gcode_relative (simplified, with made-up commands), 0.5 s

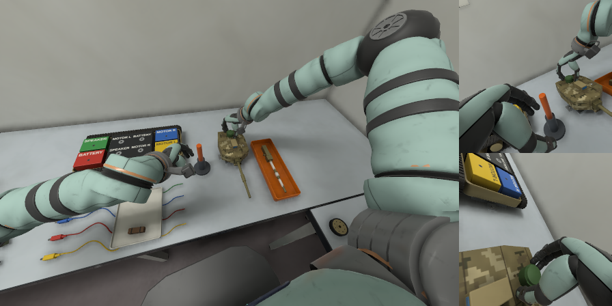R 576 -232 862, 0 0 -100, 91 41 0, 39, tips 13 14 104, 17 65 106, 3 65 105. L 418 -42 951, 2 -46 -89, -99 10 -8, 47, tips 13 -10 104, 17 -69 106, 3 -69 105. Base. Head -22 43. Camera 157 -33 1321, 55 -27 -79, -37 -93 6

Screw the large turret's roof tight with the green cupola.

T1 G91 G1 X-0.3 Y0.3 Z0.7 A0.2 B0.0 C13.4 S39.5
T2 G91 G1 X0.2 Y0.7 Z-0.1 A0.0 B0.0 C0.0 S46.9
